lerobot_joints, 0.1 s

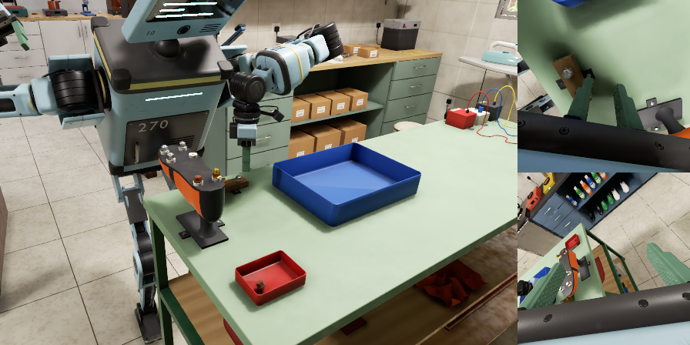R joints 150 114 -28 137 -53 100 59, 202 -403 1181, 86 8 -51, -16 -90 -40, 110. L joints 152 30 -112 122 -73 71 144, 416 102 902, 4 -2 -100, 86 -51 5, 30. Torso joints 322. Base. Camera 1220 -382 1354, -75 49 -45, 53 85 4
{"right_j1.pos": 150.2, "right_j2.pos": 113.7, "right_j3.pos": -27.8, "right_j4.pos": 136.8, "right_j5.pos": -53.3, "right_j6.pos": 99.6, "right_j7.pos": 59.5, "right_grip.pos": 100, "left_j1.pos": 152.4, "left_j2.pos": 30.4, "left_j3.pos": -112.1, "left_j4.pos": 121.9, "left_j5.pos": -73.4, "left_j6.pos": 70.8, "left_j7.pos": 144.0, "left_grip.pos": 27, "t1.pos": 321.8, "forward.pos": 0.0, "left.pos": 0.0, "turn_left.pos": 0.0}

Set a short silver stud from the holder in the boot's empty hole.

{"right_j1.pos": 150.3, "right_j2.pos": 113.7, "right_j3.pos": -27.8, "right_j4.pos": 136.8, "right_j5.pos": -53.3, "right_j6.pos": 99.6, "right_j7.pos": 59.4, "right_grip.pos": 100, "left_j1.pos": 152.4, "left_j2.pos": 31.7, "left_j3.pos": -112.8, "left_j4.pos": 129.7, "left_j5.pos": -74.0, "left_j6.pos": 69.8, "left_j7.pos": 151.1, "left_grip.pos": 27, "t1.pos": 321.8, "forward.pos": 0.0, "left.pos": -0.1, "turn_left.pos": 0.0}
